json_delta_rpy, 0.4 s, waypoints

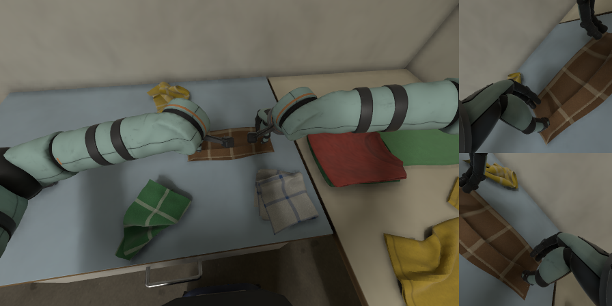R 560 -135 170, 4 0 -100, 100 6 4, 28, tips 13 20 104, 18 60 105, 3 62 105. L 545 39 169, 4 0 -100, -100 -6 -4, 28, tips 13 -20 104, 18 -60 105, 3 -61 105. Base. Head -5 38. Camera 228 -8 566, 57 -7 -82, -8 -100 2

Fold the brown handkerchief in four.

{"right": {"position": {"x": -1.6, "y": 4.1, "z": -18.3}, "rotation": {"roll": 0.1, "pitch": 0.7, "yaw": -0.1}, "grip": 0.36, "thumb": {"thumb_x": -0.2, "thumb_y": -2.1, "thumb_z": 0.1}, "index": {"index_x": 0.0, "index_y": -1.3, "index_z": -0.2}, "middle": {"middle_x": 0.0, "middle_y": -1.7, "middle_z": 0.4}}, "left": {"position": {"x": 0.7, "y": -4.2, "z": -18.5}, "rotation": {"roll": -0.1, "pitch": 0.8, "yaw": 0.0}, "grip": 0.28, "thumb": {"thumb_x": 0.0, "thumb_y": -4.4, "thumb_z": -0.6}, "index": {"index_x": 0.0, "index_y": 3.5, "index_z": -1.0}, "middle": {"middle_x": 0.0, "middle_y": 2.6, "middle_z": -0.6}}, "base": {"forward": -0.2, "left": -0.4, "turn_left": -0.1}}
